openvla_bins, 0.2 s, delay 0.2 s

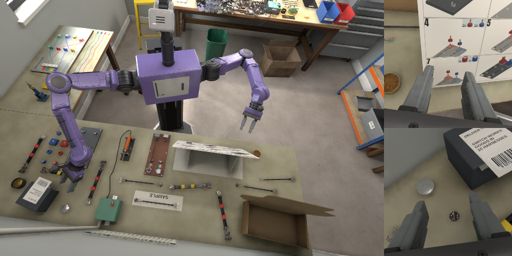R -642 294 909, -53 81 24, -77 -58 27, 58. L 308 9 1014, -33 93 16, -92 -36 14, 40. Base. Camera 1057, 6 -47 -88

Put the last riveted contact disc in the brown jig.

128 128 128 128 128 128 156 128 128 128 128 128 128 109 128 128 128
